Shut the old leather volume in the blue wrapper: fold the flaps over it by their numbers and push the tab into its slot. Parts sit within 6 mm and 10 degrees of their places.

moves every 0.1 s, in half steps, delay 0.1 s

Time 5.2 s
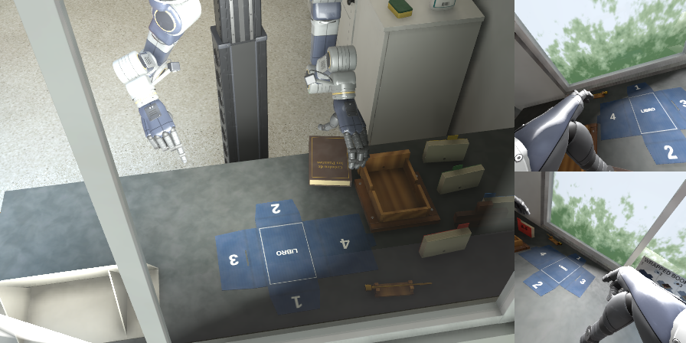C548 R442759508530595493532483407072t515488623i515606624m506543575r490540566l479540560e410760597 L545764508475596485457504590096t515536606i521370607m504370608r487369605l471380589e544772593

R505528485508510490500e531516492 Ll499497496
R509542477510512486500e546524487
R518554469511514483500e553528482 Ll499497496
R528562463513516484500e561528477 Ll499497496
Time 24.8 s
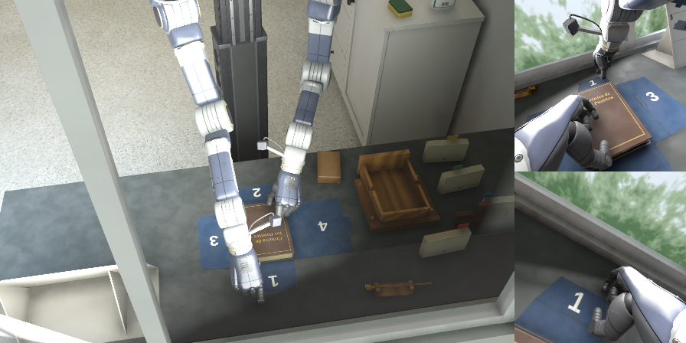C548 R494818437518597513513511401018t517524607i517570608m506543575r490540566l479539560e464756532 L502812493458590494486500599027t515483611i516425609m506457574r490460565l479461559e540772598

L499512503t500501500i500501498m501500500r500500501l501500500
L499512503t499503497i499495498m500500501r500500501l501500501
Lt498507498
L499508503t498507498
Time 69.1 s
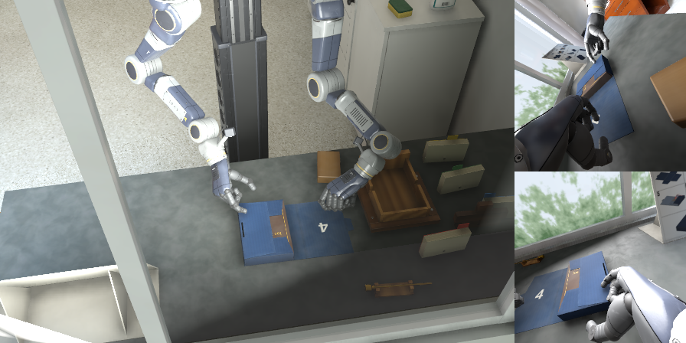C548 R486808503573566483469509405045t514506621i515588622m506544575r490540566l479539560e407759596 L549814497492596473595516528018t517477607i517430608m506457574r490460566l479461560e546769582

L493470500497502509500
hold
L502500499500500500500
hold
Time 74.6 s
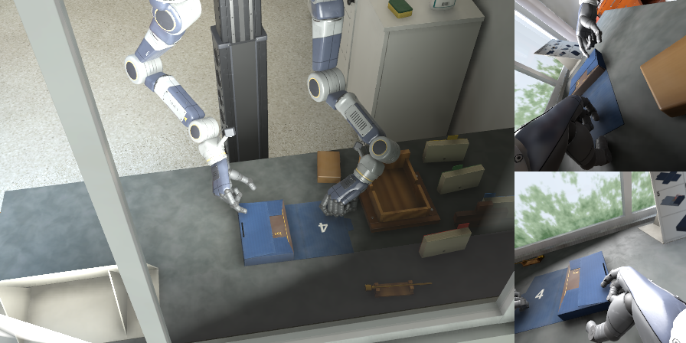C548 R486808504573566483469509405045t514505621i515588622m506544575r490540566l479539560e407759596 L551821497497596474595510529017t516476606i517430608m506457574r490460566l479461560e546769582

L494500502
Ri497505500 L496490501
L496472501499500506500
L494454499498500511500
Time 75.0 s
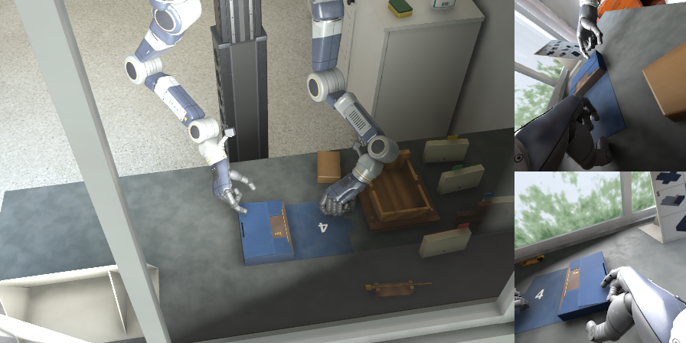C548 R486808503573566483469509405045t514506621i515588622m506544575r490540566l479539560e407759596 L550819497497596474595511528018t517477607i517430608m506457574r490460566l479461560e546769582

L493448500497500514500t500499499
L492450498494500513500
L494470499497500509500
hold
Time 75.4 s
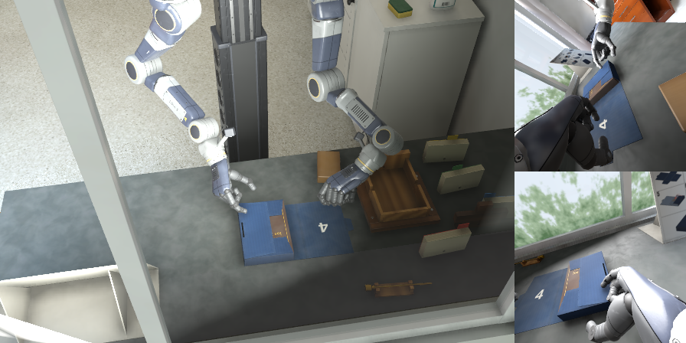C548 R486808503573566483469509405045t514506621i515588622m506544575r490540566l479539560e407759596 L548809497488595471594521528018t517476607i517430608m506457574r490460566l479461560e546769582

hold
hold
Ri497506499 L493480500499500506500
L483460499497500509500
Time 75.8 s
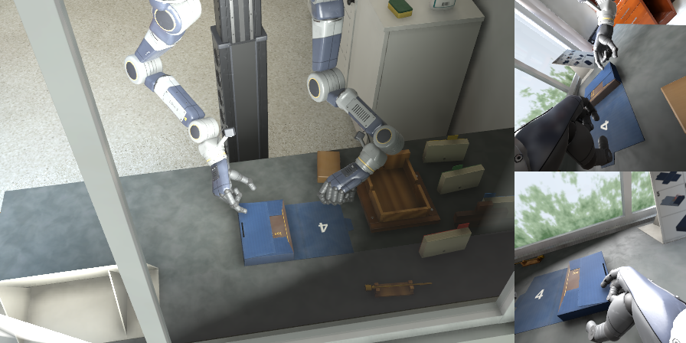C548 R486808503573566483469509405045t514506621i515588622m506544575r490540566l479539560e407759596 L548808497487595471593522528017t517476607i517430608m506457574r490460566l479461560e546769582

L477454498497500509500
L473458499497500509500
L472460497498500508500
L466462496
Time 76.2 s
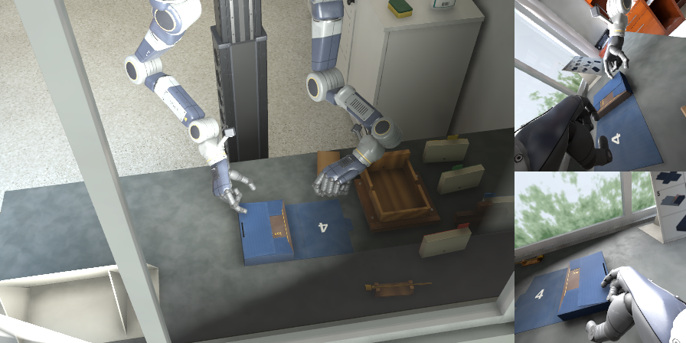C548 R486808503573566483469509405045t514505621i515588622m506544575r490540566l479539560e407759596 L542798496480593468592529528017t517476607i517430608m506457574r490460566l479461560e545769583

L462468496499500503500
Ri497506500 L466472496
L499470498
L534470501t500501500i500499500
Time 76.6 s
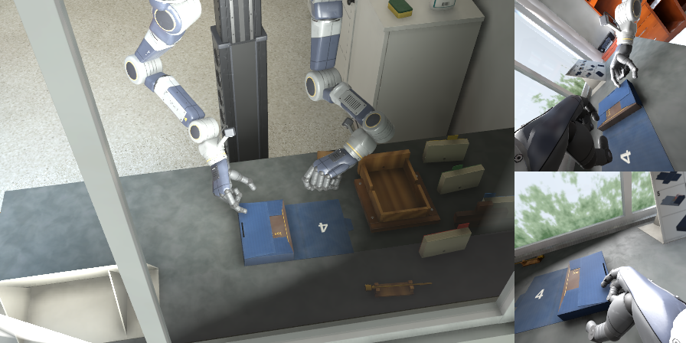C548 R486808503573566483469509405045t514505621i515588622m506544575r490540566l479539560e407759596 L535791496478592468591531527017t517476607i517430608m506457574r490460566l479461560e544770583

L548488500500500500500
L544512495501502497500t500502500i500498500
L540530488502500496500
L538542485501500494500t499502500
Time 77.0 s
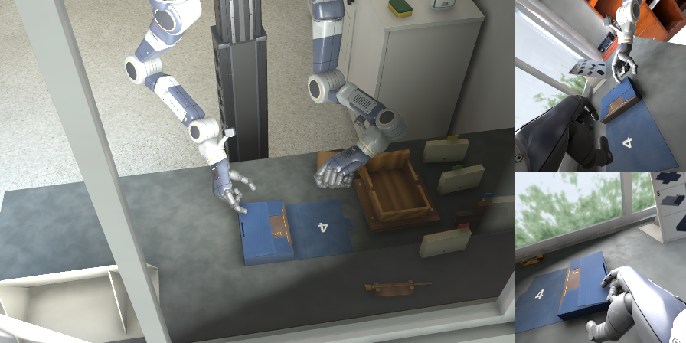C548 R486808504573566483469509405045t514506621i515588622m506544575r490540566l479539560e407759596 L545790495479593468591530527020t517477606i517429608m506457574r490460566l479461560e546768579

L534550483501500494500i499499500
Ri497506500 L530552483501500494500i499498500
L524554482501500494500t500501500
L521556481501500494500t500502500e505492478
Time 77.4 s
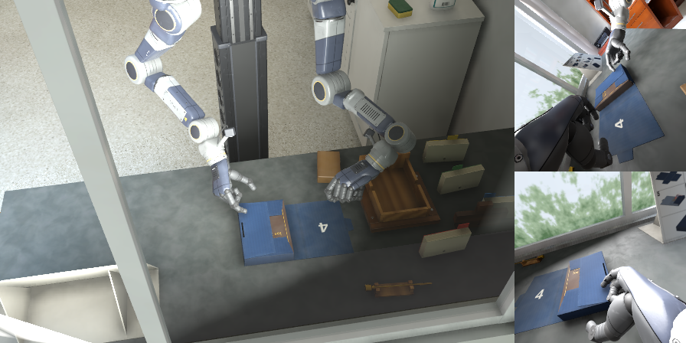C548 R486808503573566483469509405045t514506621i515588622m506544575r490540566l479539560e407759596 L552801491482594469592526527022t516479606i516427608m506457574r490460566l479461560e549767575

L517556482501500494500
L514556481501500494500t500502500i500498500
Ri497506500 L512556482501500494500
L509552485
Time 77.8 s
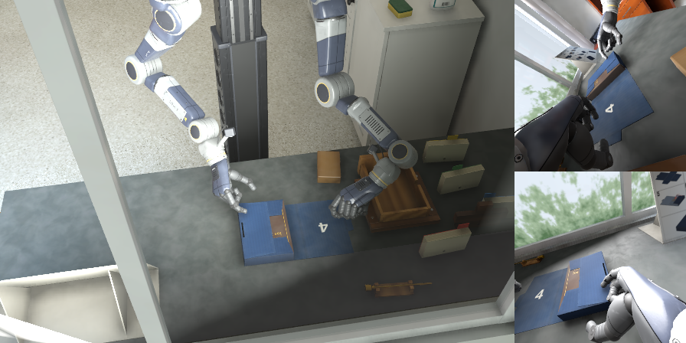C548 R486808503573566483469509405045t514506621i515588622m506544575r490540566l479539560e407759596 L556814487486595471593523527025t516481606i516425608m506457574r490460566l479461560e551765571

L505532490501498497500
L502514496
Lt499502500
hold
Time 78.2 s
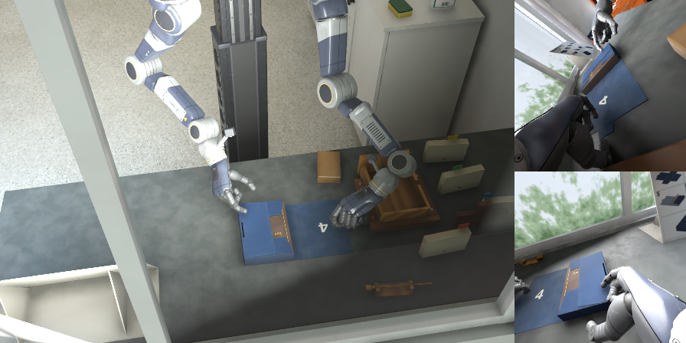C548 R486808503573566483469509405045t514506621i515588622m506544575r490540566l479539560e407759596 L557820485488595471594521528024t517480606i516424608m506457574r490460566l479461560e553763568

hold
Lt500503501
hold
Rt501500500 Lt500504501
L501500502t500502500i500501499
Rt501500500 L496492512501500497500t500499500i500504499m500500499r500500499l500500499
L490484525502500492500t501494499i501508498m500500497r500500497l500500497
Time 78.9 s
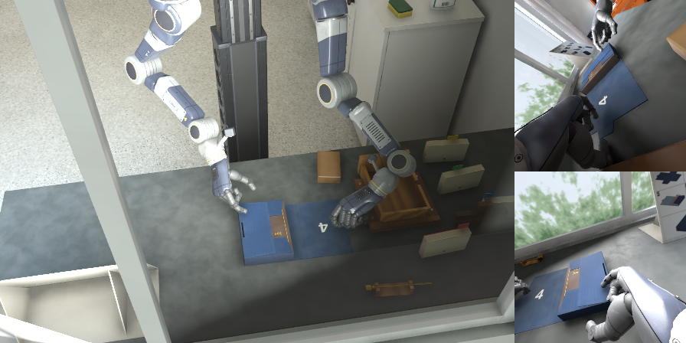C548 R486808503573566483469509405045t514506621i515588622m506544575r490540566l479539560e407759596 L557820486488595471594520528024t516480606i516425607m506457574r490460566l479461560e552763568

L481484541502500492500t501487497i502513496l501500497
L476490551502500492500t501485496i502513495m500500497r500500497
L479500545503500491500t500504501i499497502m500500503r500500502l500500502
Rt499500500 L486510530503500493500t500507502m500500502r500500502l500500502
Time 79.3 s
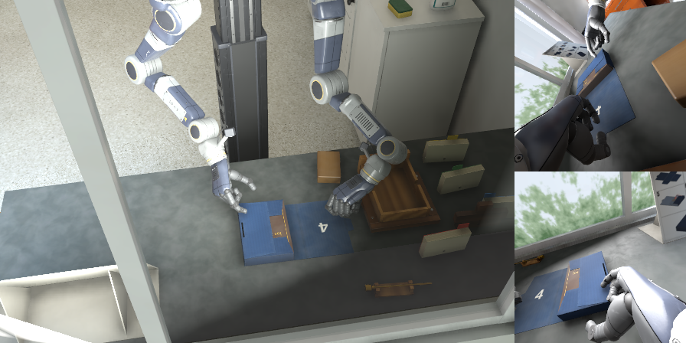C548 R486808503573566483469509405045t515506621i515588622m506544575r490540566l479539560e407759596 L553817495495596473595513529004t517467603i519439603m506457571r490460563l479461557e548768578

L495516515502500496500m500500502
L498516504m500500501r500500501l500500501
L500516500
Ri497506499 L500514500
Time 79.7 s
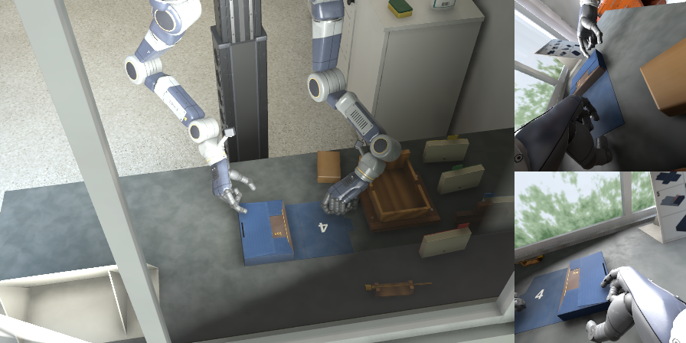C548 R486808503573566483469509405045t514506621i515588622m506544575r490540566l479539560e407759596 L552820498498597474595510529017t517476606i517430607m506457574r490460566l479461559e546769582

L496508498
L492506498
L487506499t500501502
L487506499
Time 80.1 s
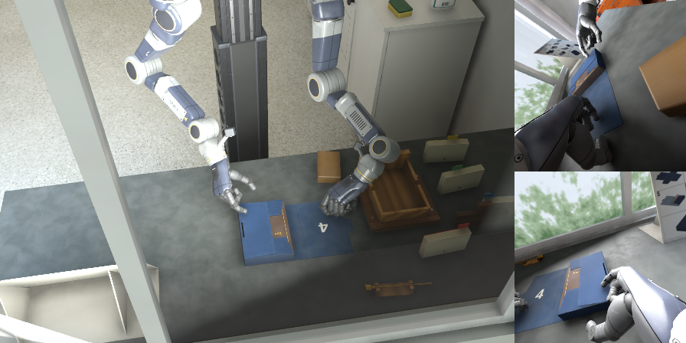C548 R486808504573566483469509405045t514506621i515589622m506544575r490540566l479539560e407759596 L551821498498596474595510529017t517475605i517430607m506457574r490460566l479461560e546769582

Ri497505500 L488506500t500502502
L491506501
L493500500
L494490499499502503500t501500501
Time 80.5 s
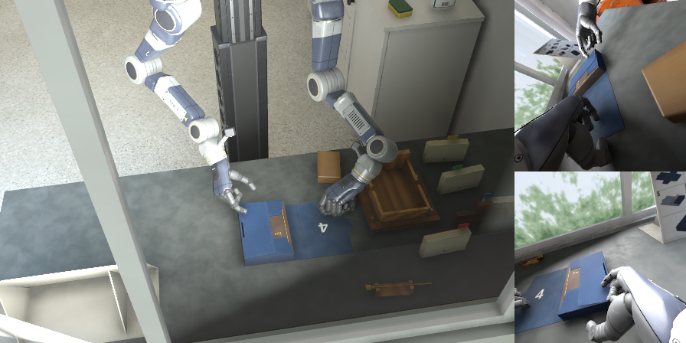C548 R486808504573566483469509405045t514506621i515589622m506544575r490540566l479539560e407759596 L550821497498596474595510529019t516477607i517430607m506457574r490460566l479461560e546770583

Ri497504500 L494472499497502507500t502499500
L493454500496500512500
L488448500497500514500
Ri497505500 L486448500497500514500t501497498
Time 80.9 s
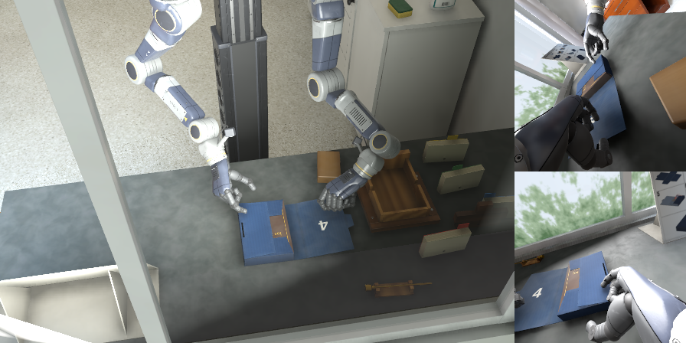C548 R486808503573566483469509405045t514506621i515588622m506544575r490540566l479539560e407759596 L549814497493596472595516529020t516479608i517430607m506457574r490460566l479461560e546770583

L480450499495500515500t502496498
L476452499495500515500
L470454498497502514500t502495498
L467456497499500510500
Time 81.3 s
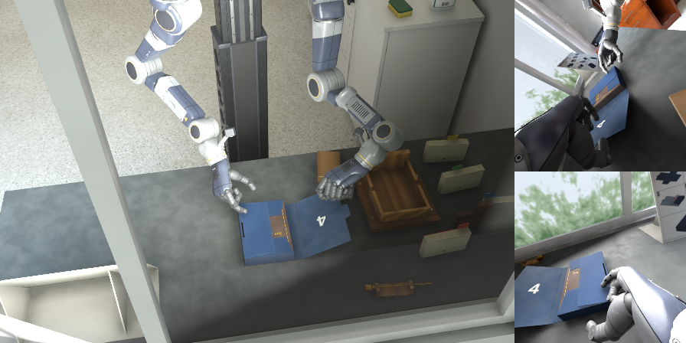C548 R486808503573566483469509405045t514506621i515588622m506544575r490540566l479539560e407759596 L545803497483594469592526528020t516479607i517430607m506457574r490460566l479461560e546770583

L463460498500500507500t502495499
L460464497499500506500
L457468497
L460472497t502497500
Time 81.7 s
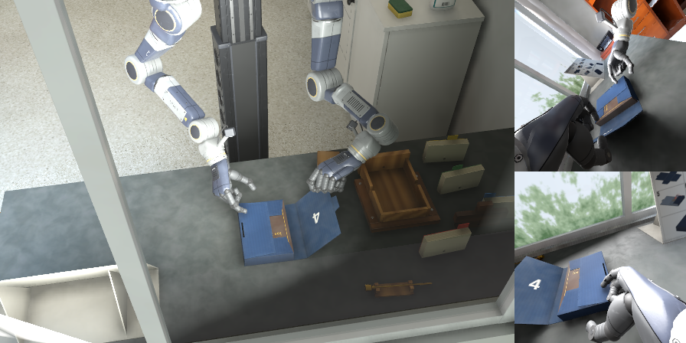C548 R486808503573566483469509405045t514506621i515588622m506544575r490540566l479539560e407759596 L538794496479592468591530528017t516475605i517430607m506457574r490460566l479461560e545770583

L494472502
L531472504t501501501i500499500
L548486497t499503501
R498512501506500501500 L546508494500500500500t499504501i500499500
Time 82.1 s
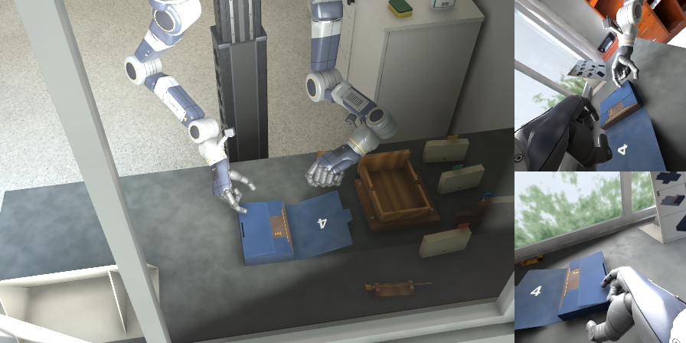C548 R486808503573566483469509405045t514506621i515588622m506544575r490540566l479539560e407759596 L539788496479592468591530528015t518474606i517430608m506457574r490460566l479461560e545769582

L540530488502500496500t499503500i500499500
L537542483501500494500t499503500i500498500
L532550484501500494500
L530552483501500494500t500502500i500498500
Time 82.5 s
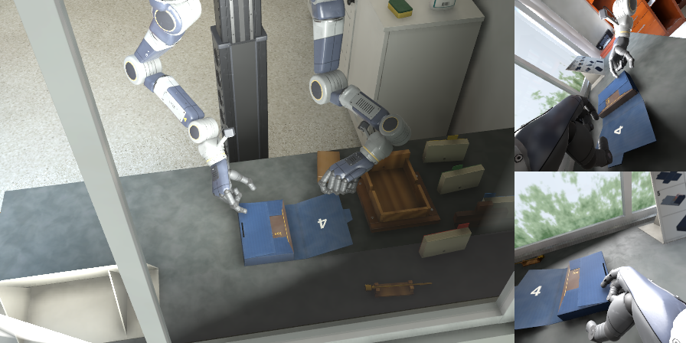C548 R486808503573566483469510405045t514506621i515588622m506544575r490540566l479539560e406759596 L548796493481593469592528528020t517478606i517428608m506457574r490460566l479461560e547768578

L525554484501500494500
L521554481501500494500t500502500
L517558482501500494500
L516558480501500494500t499502500i499498500
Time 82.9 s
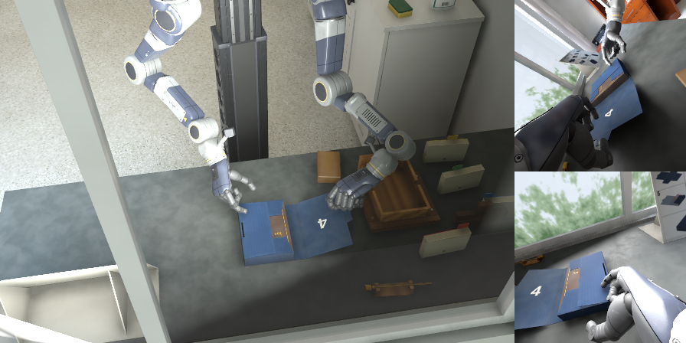C548 R486808503573566483469510405045t514506621i515588622m506544575r490540566l479539560e407759596 L553808489484594470593524528023t517480606i517426608m506457574r490460566l479461560e550766574

L512556482501500494500
L509550485
Ri497506500 L503532491501500497500
L502512496
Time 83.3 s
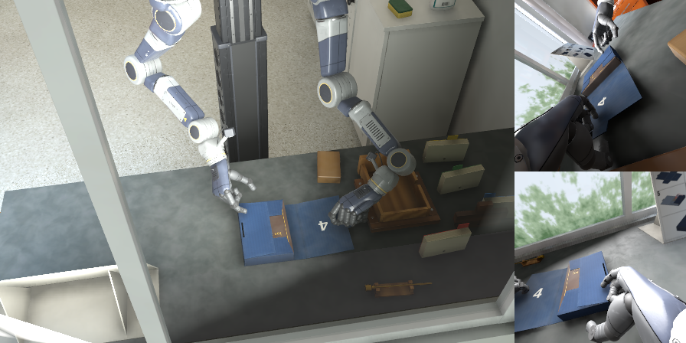C548 R486808503573566483469510405045t514506621i515588622m506544575r490540566l479539560e407759596 L556819486487595471594522528025t516481606i516425608m506457574r490460566l479461560e553764569

L502502499
L500502500
Li500501500
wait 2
Ri497506499 L490500499t500503501i500498500
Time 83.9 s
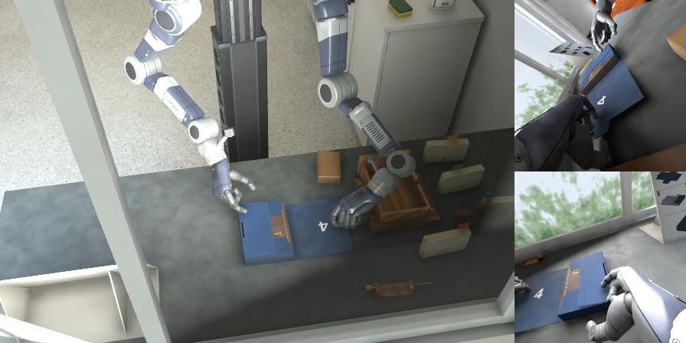C548 R486808503573566483469510405045t514506621i515588622m506544575r490540566l479539560e407759596 L556820485488595471594521528025t516481606i516425608m506457574r490460566l479461560e553763569

L483498499501500497500t500504501i500497500
L483498499505500485500i500498500
L486498500509500473500e478506510
R499512503 L487500499508500468500t500499500
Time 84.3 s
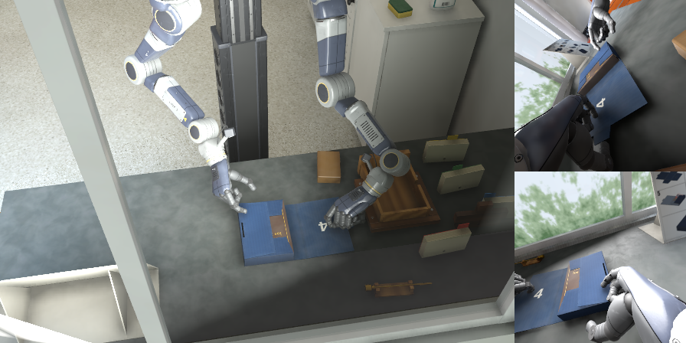C548 R486808503573566483469510405045t514506621i515588622m506544575r490540566l479539560e407759596 L554820485495596474595513529030t516485607i516423607m506457574r490460566l479461560e551764570

L484504498508500468500t500499500
L487504499509500473500t500491498i501507498m500500499r500499499l500500499
L493504500506500477500t501483496i502515495m500500497r500500497l501500497
Ri497505500 L496502501504500481500t502477494i503520492
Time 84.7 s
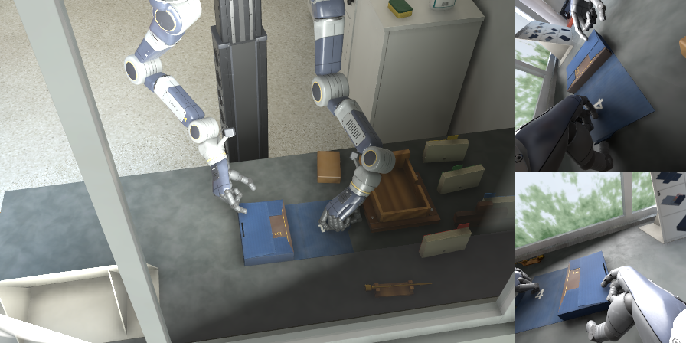C548 R486808503573566483469510405045t514506621i515589622m506544575r490540566l479539560e407759596 L552820485516597480595490529024t516481607i517427606m506457574r490460565l478461559e548765571

L496502501505500485500i502513495m500500497r500500497l501499497
L497500499504500488500t502484494i501510498m500500497r500500497l500500498
L500498500503500491500t501493498i500504502m500500497l500500498
Ri497505501 L501498502503500493500t500513504i498489507m500500504r500500502l500500502
